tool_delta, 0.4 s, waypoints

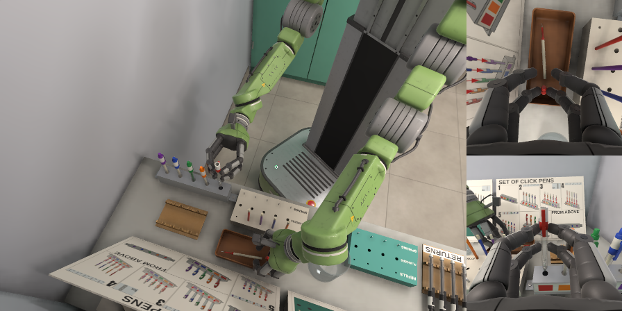R -49 697 367, -32 1 -95, -95 0 32, 7, tips 18 -12 146, 18 11 146, -18 11 146, -18 -11 146. L 66 792 173, -36 93 9, 24 0 97, 21, tips 18 18 146, 18 -19 145, -18 -12 147, -18 11 147. Base. Camera 833, -1 86 51, 100 2 0

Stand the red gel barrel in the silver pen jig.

R498500500501500499493t500515493i500478489m500480490r500521490 L500500494500500500499t500499501i500500500m500517493r500484493 B500500500
